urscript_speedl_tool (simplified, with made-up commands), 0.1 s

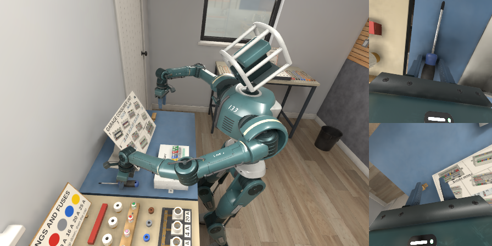R -104 652 1111, 0 100 0, -37 0 -93, 44. L -256 831 623, -22 98 1, 4 0 100, 41. Base. Camera 847, 4 58 81, 100 -6 0

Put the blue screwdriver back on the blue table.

right: speedl(in_tool([0.000, 0.000, 0.000, 0.00, 0.00, 0.00]), a=5)
right: rq_move(154)
left: speedl(in_tool([0.000, 0.000, 0.000, 0.00, 0.00, 0.00]), a=5)
left: rq_move(158)
set_base([0.000, 0.000, 0.00])
